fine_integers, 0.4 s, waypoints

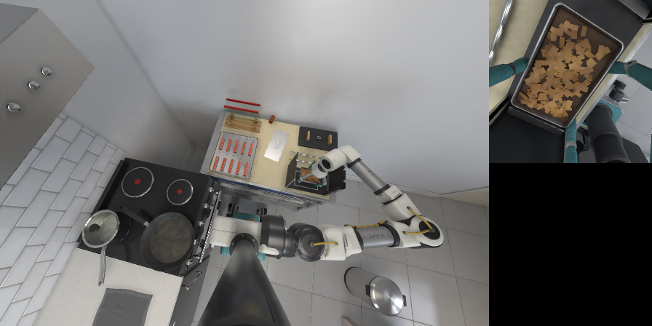R 363 -341 90, 0 0 -100, -100 8 0, 104, tips 0 -65 199, 47 29 200, -47 29 200. Camera 42 -3 1044, 36 6 -93, 14 -99 -1
36317,-34076,8999,-21319,23052,18,10373,0,-6460,19928,4742,2857,19976,-4666,2881,20000

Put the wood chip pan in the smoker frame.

36347,-34279,5199,-21375,22974,-30,8861,0,-4496,19931,4155,1520,19879,-4012,1432,19898
